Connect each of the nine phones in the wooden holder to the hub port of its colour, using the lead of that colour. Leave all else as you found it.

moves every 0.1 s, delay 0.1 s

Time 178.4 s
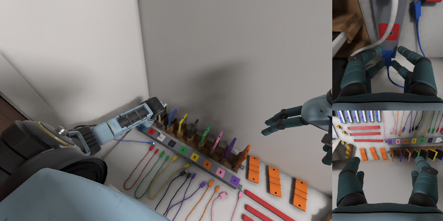C551 R579587298500600500418500557112t519434631i519566631m481566631r481434631e612547230 L471679370470593522445502417030t519528631i519482631m481487631r481515631e435608305

L498503499
L499504499
L499504499499500501500
L499504499
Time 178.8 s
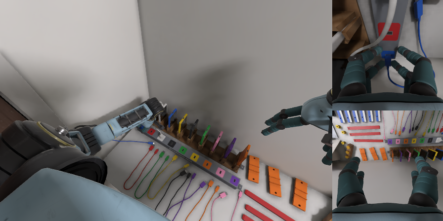C551 R579587298500600500418500557112t519434631i519566631m481566631r481434631e612547231 L470680370470593522445502417030t519528631i519482631m481487630r481515631e436608305

hold
hold
hold
L498504499495500494500
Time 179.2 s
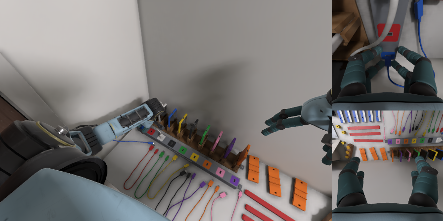C551 R579587298500600500418500557112t519434631i519566631m481566631r481434631e612547231 L470680370469593521445501417030t519528631i519482631m481487630r481515631e436609305

L497506499491500488500
L496508500489500485500
L496508500490500486500i500499501
L497508500493500491500i500498502
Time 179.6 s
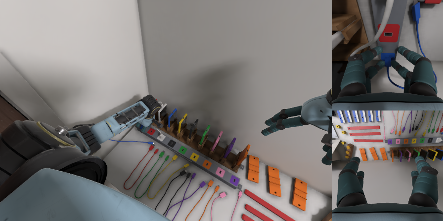C551 R579587298500600500418500557112t519434631i519566631m481566631r481434631e612547231 L470681371481597513445500417030t519528631i519482630m481487630r481514631e434608306

L498506500r500489496
L499503499i500497502
L500499498
hold
